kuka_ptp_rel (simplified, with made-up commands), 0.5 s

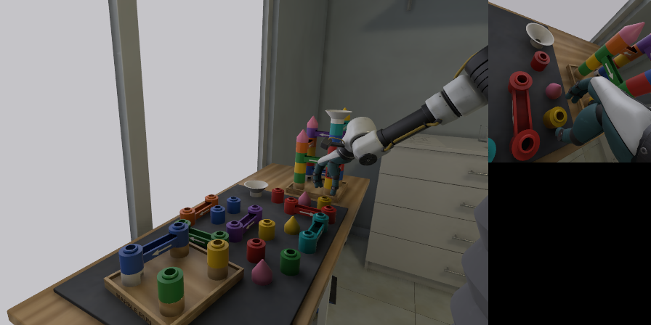R joints -30 62 68 30 -25 68, 236 -728 91, 1 0 -100, 58 -81 1, 57, tips 15 11 124, 24 83 125, 7 83 125, -10 40 66, -22 39 60. Torso joints 457. Base. Camera 291 176 410, 23 -94 -27, -97 -24 2

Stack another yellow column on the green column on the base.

PTP_REL {A1 -0.29, A2 0.19, A3 0.10, A4 0.01, A5 0.12, A6 0.29}
GRIP(56.9)
